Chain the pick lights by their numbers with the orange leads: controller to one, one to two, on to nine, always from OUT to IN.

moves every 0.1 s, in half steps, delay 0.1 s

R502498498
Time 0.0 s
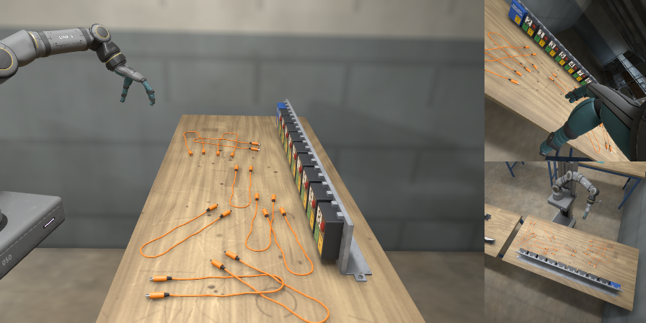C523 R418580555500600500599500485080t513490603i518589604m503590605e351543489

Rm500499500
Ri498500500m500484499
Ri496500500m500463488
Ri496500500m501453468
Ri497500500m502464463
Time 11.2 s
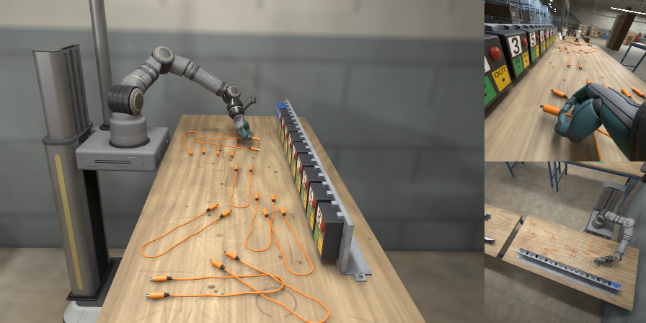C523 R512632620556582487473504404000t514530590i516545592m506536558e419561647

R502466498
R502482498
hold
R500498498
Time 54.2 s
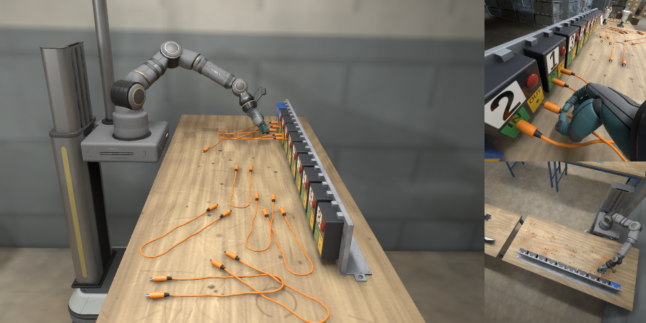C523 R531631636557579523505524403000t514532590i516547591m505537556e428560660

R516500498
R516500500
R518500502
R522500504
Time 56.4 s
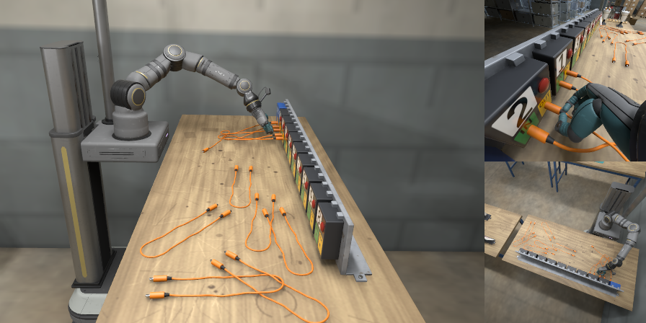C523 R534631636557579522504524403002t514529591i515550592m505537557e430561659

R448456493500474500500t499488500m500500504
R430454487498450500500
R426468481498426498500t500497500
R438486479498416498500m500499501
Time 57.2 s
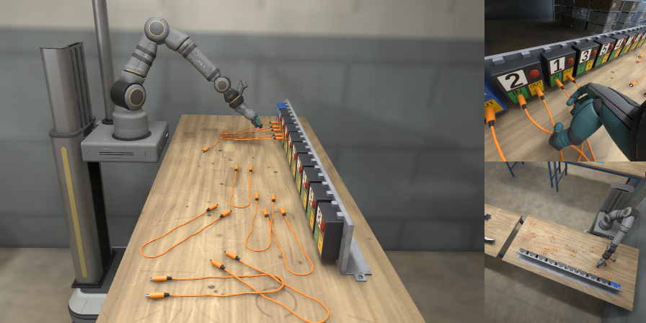C523 R516622632536579550560521423024t513514591i513565592m505536562e420532629

R488498490500466498500
R488498490500466498500
R488496490500466498500
R490498492500466500500
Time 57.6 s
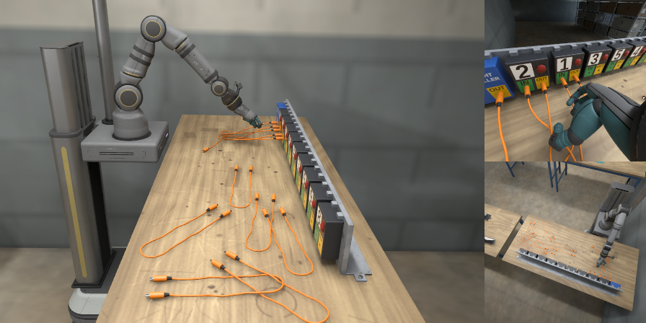C523 R514622631526579555575520437024t513514591i513565592m505536562e421530613

R490498492500468500500
R490498492500468498500
R490498492500468498500
R486500490502454498500e499528404
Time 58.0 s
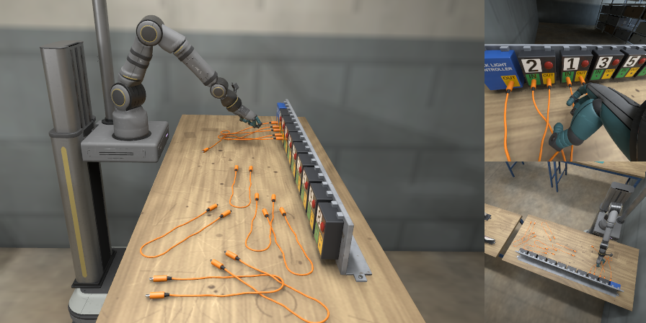C523 R511622630515580559586519453024t513514591i513565592m505536562e421532598

R480500486502434498500e498546378
R474498480502416494500
R472496476502406494500
R470498476502404494500
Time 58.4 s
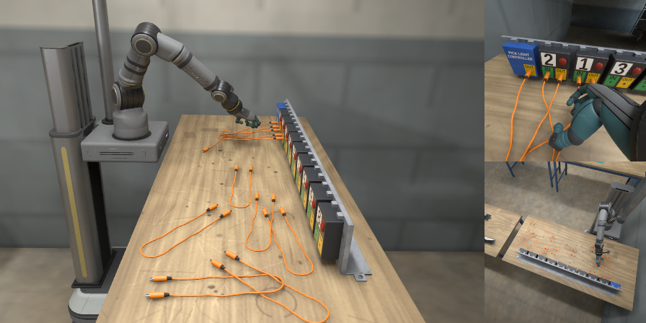C523 R506623627492580560598517491024t513514591i513565592m505536562e421542577

R468502478502404494500
R468504478502404496500
R468504478502404496500
R466504482504402496500
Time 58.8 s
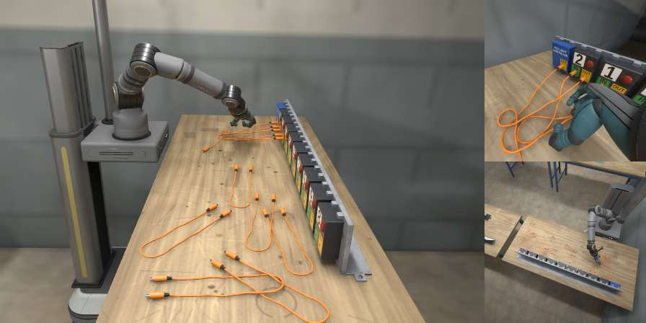C523 R500623623462580546587513548024t513514591i513565592m505536562e427556567

R466504482504402498500
R464504482504404498500
R464504482504404500500
R462502482504404500500
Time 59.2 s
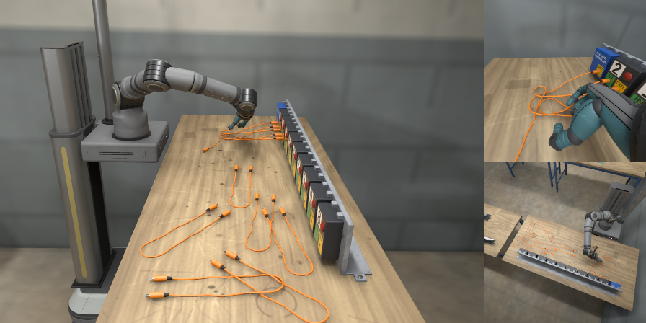C523 R493624619444581519545510589024t513514591i513565592m505536562e437566569

R462502482504404500500
R460504481504404498500e542528537
R456508481506402498500
R452514477506404500500
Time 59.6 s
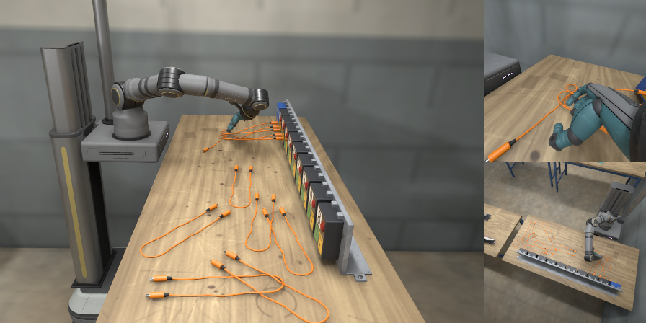C523 R486625614443581488488507599024t513514591i513565592m505536562e445571576

R444522475504408500500
R444528473502420502500
R448530473502438502500
R462524478502460502500
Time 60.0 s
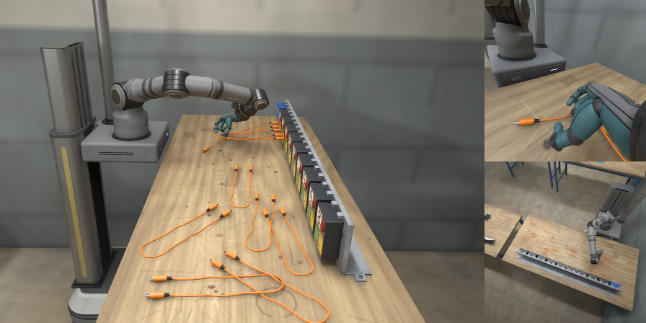C523 R477629609457582462439504579024t513514591i513565592m505536562e446571577

R478514488
hold
hold
hold
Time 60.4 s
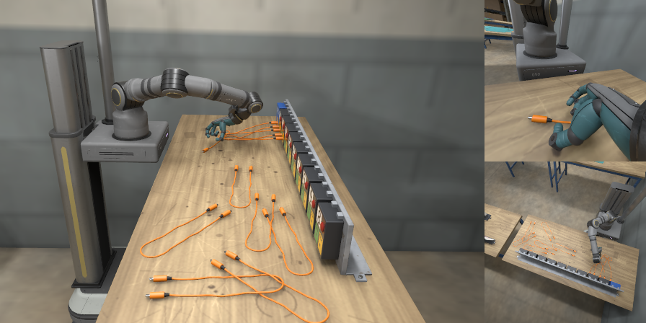C523 R473631607462582458429503571024t513514591i513565592m505536562e445570576

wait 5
R496506496500498500500t501505500i501495500
R492514490
R488522484498498500500i500495500
R486526480498498500500i500495500
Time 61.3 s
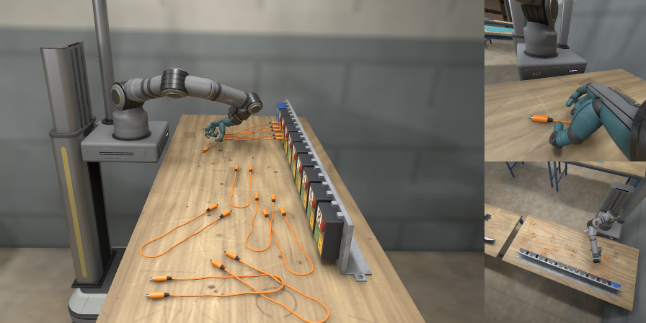C523 R472633606462582457429503570019t514517591i514561592m505536562e445571575

R486530482i501495500
R488530484500496500500t500501500i501495500
R492526490t500503500i501495500
R496520494t500504500i500495500
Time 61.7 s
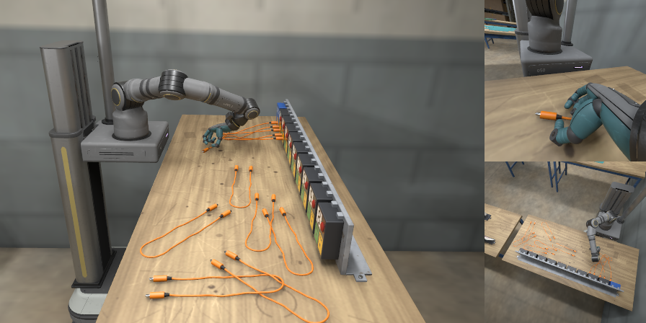C523 R470638603462582456428504569014t514519591i515555592m505536562e444572574

R500512498t500504500i500495500
Rt500504500i500495500
Rt500504500i500495500
Ri501495500
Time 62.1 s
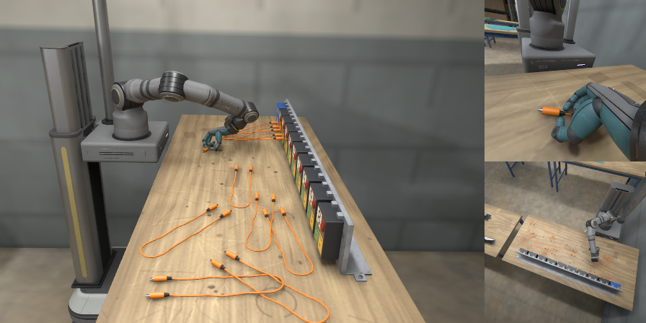C523 R470640602463582456427504568006t514524591i515550592m505536562e444573574

Rt500504500i501495500
Rt500504499i501495499
Rt500499499i500499499
Rt500502498i500497498m500500499
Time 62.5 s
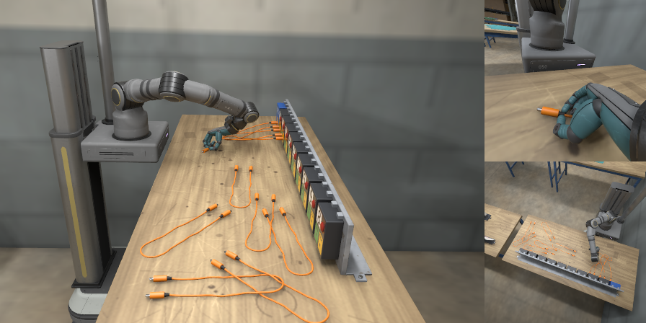C523 R470640602463582456427504568000t514528591i516544592m505536562e444573574

Rt501503498i501496498m500500497
R500498500
R500484500m500500497
R500468500t500504499m500500497
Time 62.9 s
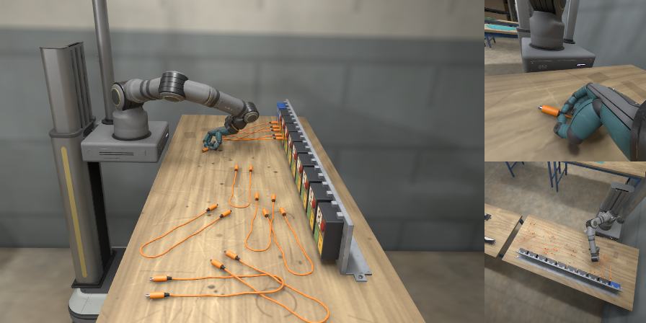C523 R470640602463582456427504568000t515528590i517543591m505536559e444572574

R500448498i500496498
R500436498m500500498e486458506
R498438500e486454510
R498452500500500500500e490460512
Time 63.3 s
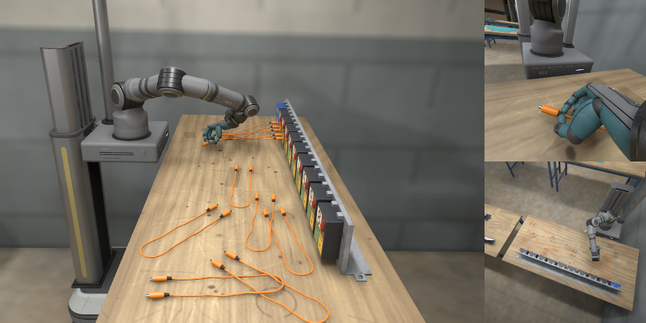C523 R470631602463582456427504569000t515528590i516543591m505536557e442566575

R500474500m500501499
hold
hold
R500498500
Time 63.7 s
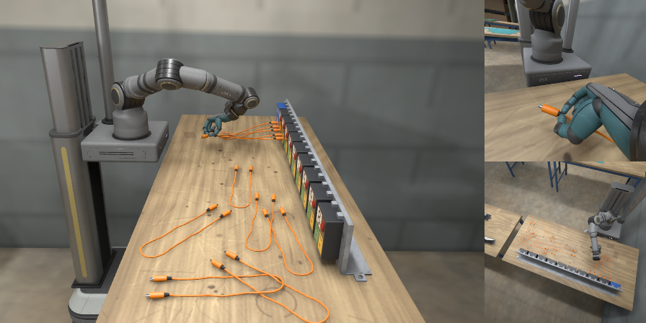C523 R470626602463582456427504569000t515528590i516543591m505537555e441563576

hold
R502498500500502500500
R508500498500514500500
R516500496498532500500
R526500494496552500500
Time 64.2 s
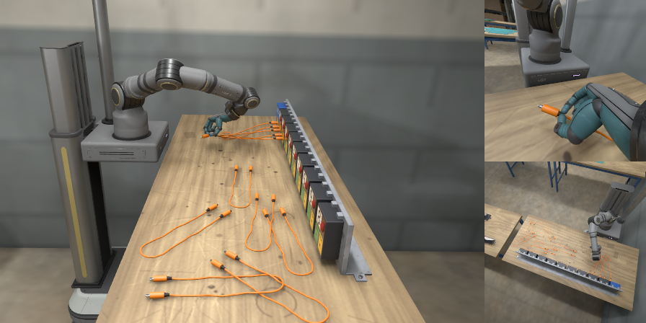C523 R471626602460582459433504574000t514528590i516543591m505537555e441563575

R534500494496570500500
R540500491496580502500
R542500489496586502500
R542500489494586502500
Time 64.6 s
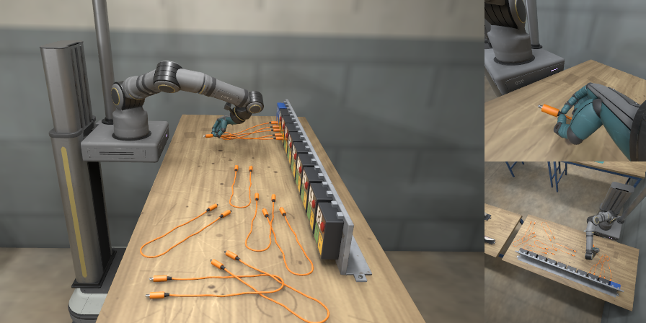C523 R477626602444580479473506596000t514528590i516543591m505537555e440565572

R540500489494588500500
R538498490494588500500e460490467
R538498490496588500500
R538498490496586500500
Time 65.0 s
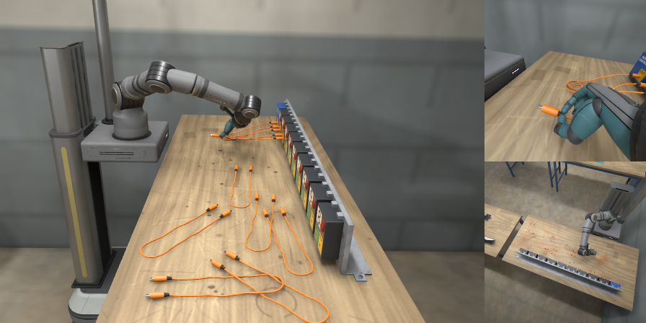C523 R484626601440580508527510596000t514528590i516543591m505537555e433564567

R538500492496586500500
R536500492496586502500
R536500490496588502500
R536500490496588502500
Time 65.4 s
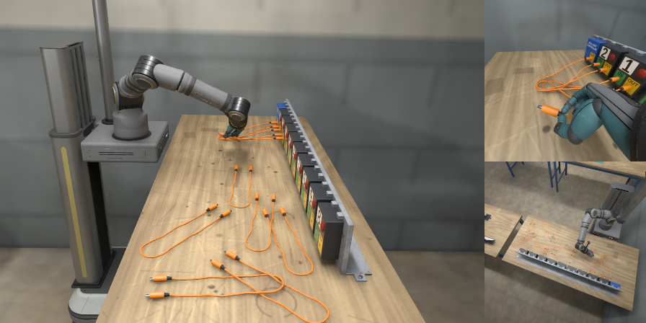C523 R491626600451580536572513569000t514528590i516543591m505537555e424557564

R536500490498588502500
R536500490498588502500
R536500490500588504500
R536500492500588504500
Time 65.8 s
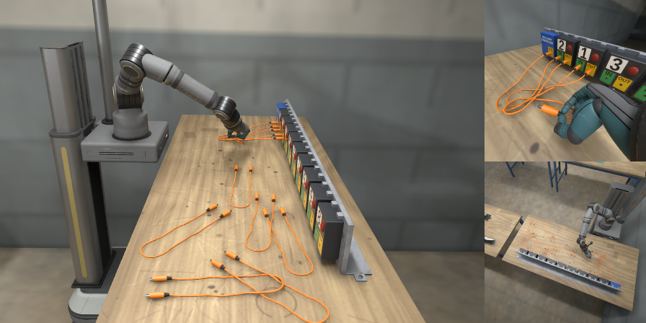C523 R498626599475579555596515521000t514528590i516543591m505537555e416549566

R536500492502586504500
R536500492502586504500
R536500494502588504500
R536500496502588504500
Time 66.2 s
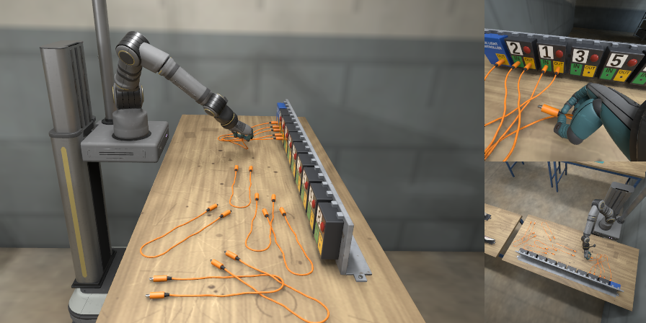C523 R505626598505578562593519469000t514528590i516543591m505537555e414541574

R536502496500586504500
R530500496500572502500
R526498498500556502500
R520498498500546502500
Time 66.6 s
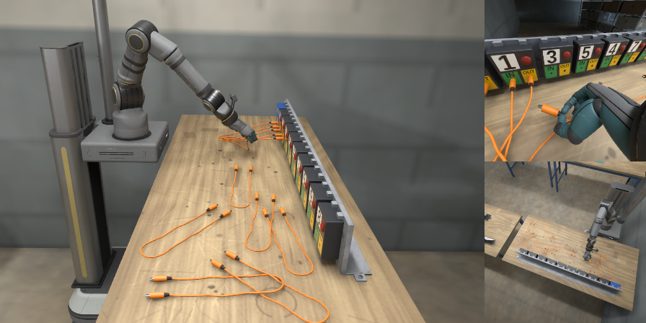C523 R512627597531578555569521431000t514528590i516543591m505537555e419534590

R520498498500542502500
R518498498500540502500
R518500498500536502500
R518502500500534502500
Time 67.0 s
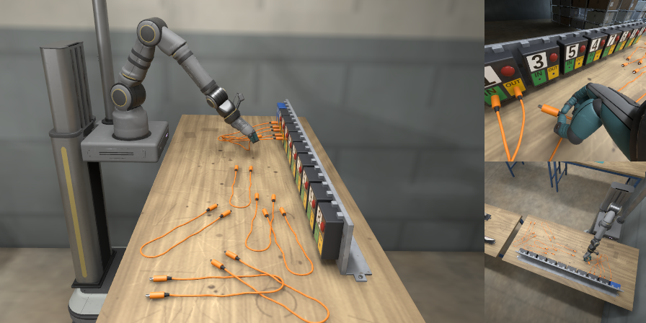C523 R515627597542578546550523416000t514528590i516543591m505537555e424532607

R518504500500534502500
R518502500498534502500
R528506496498540502500
R542510495500550502500
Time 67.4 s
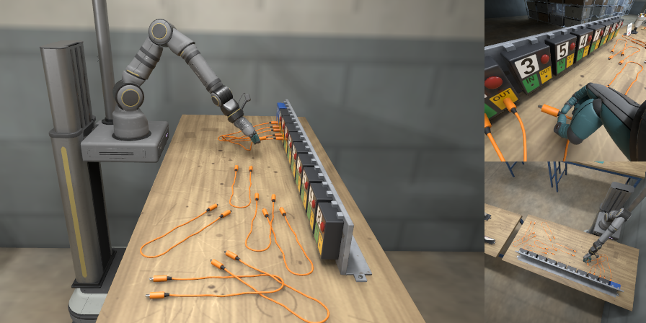C523 R519628596550578537530524408000t514528590i516543591m505537555e430537629

R554512497500552500500
R554514499498544498500
R540514499498530498500
hold
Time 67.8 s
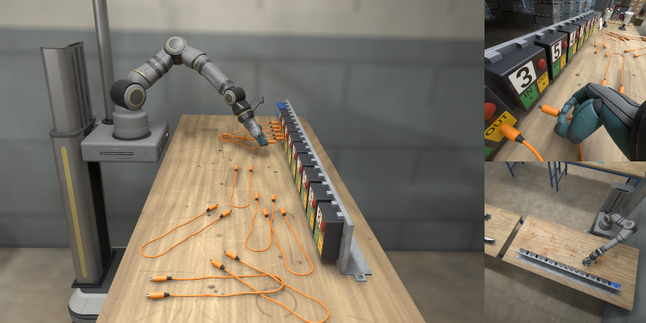C523 R528631596558579522504524403000t515528590i516543591m505537555e437557650

hold
hold
hold
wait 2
R500500496
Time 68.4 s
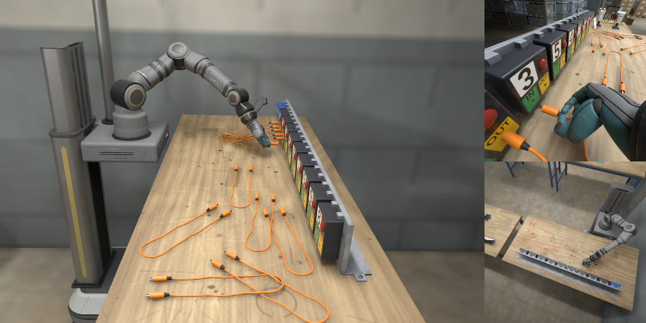C523 R529631596558578521502524403000t515528590i516543591m505537555e437559651

hold
hold
R500500498
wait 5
R510498496500506498500
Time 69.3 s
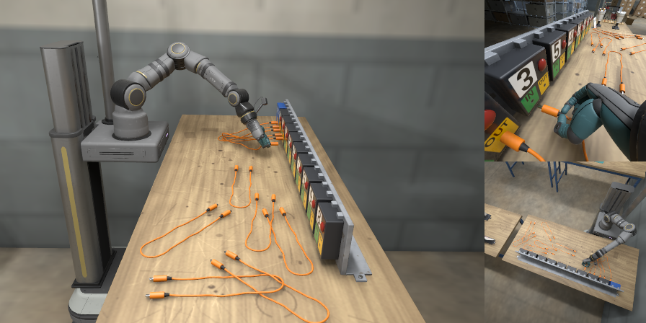C523 R529631595558578521502524403000t515528590i516543591m505537555e438559650

R520498496500510498500
R524498496
R520498498500506500500
R516500498500502498500
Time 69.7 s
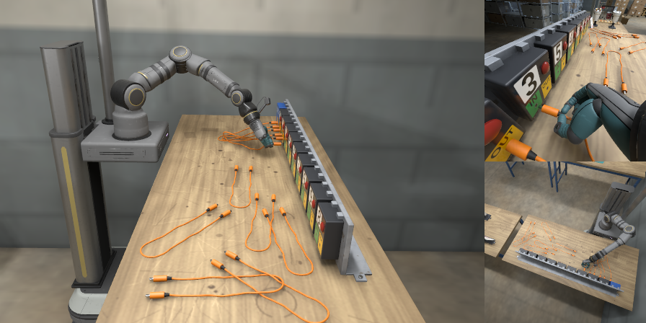C523 R532631595560578518498524403000t515528590i516543591m505537555e440563651

R516500500
R516500502
R518500502
R522500504
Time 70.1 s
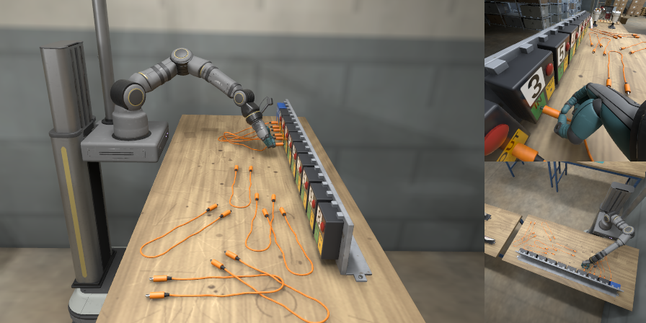C523 R534631595561578517498524403000t514528590i516543592m505537555e441565651

R524500504
R522500506
hold
hold
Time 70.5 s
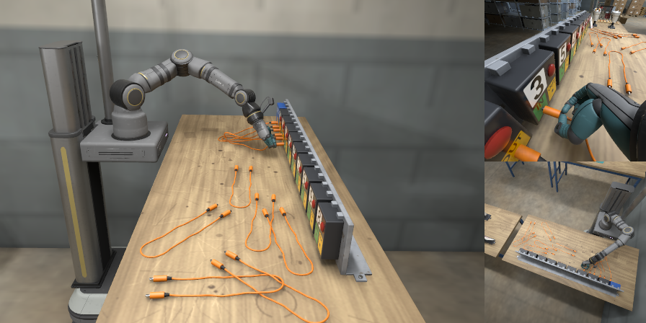C523 R535631595561578517497524403000t514529590i516544591m505537555e441566651

hold
R512500502
R506500500
R504500500
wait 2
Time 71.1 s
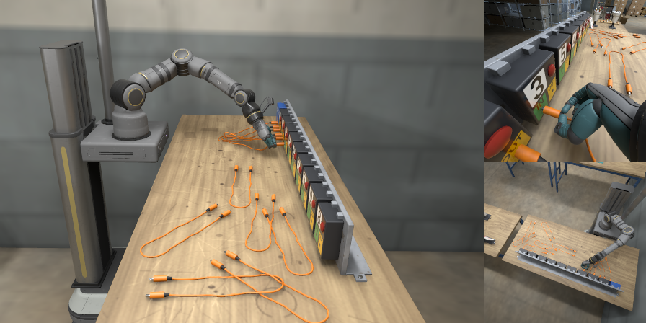C523 R534631595561577517498524403000t514528590i516544591m505537555e441565651

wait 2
R504500500t501502499i501497499
R502500498t500501500i500499500
Rt500499500i500501500
Rt500498500i500502500
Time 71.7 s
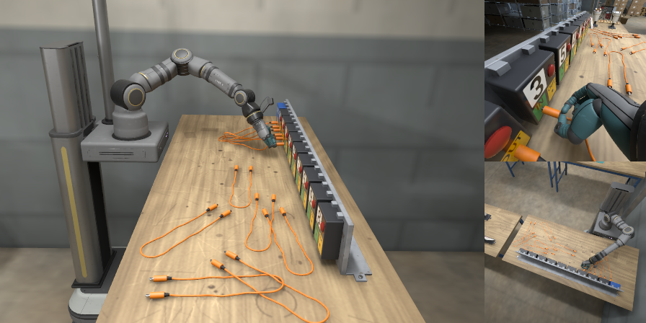C523 R534631595561577518498524403000t514528590i516544591m505537555e441565651

R502500500500502500500t500497500i500503500
R500500500t500496500i499504500
Rt500491501i498510500m500500503
Rt500491502m500499504
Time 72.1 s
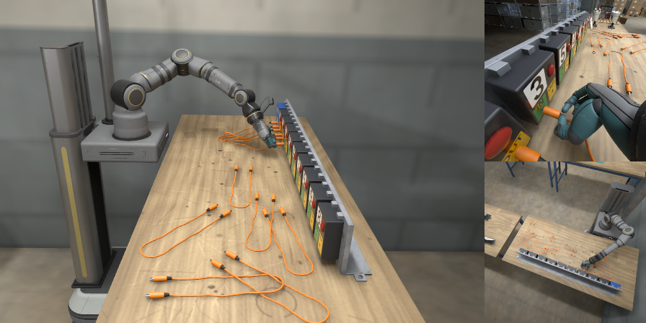C523 R534631595561577517497524403004t513525590i516547591m505537555e441565651

Rt500496500m500500504
Rt501503500i500496500m500500505
R500500502502498506500t501505499i501495500
R498502504502498512500t501505500
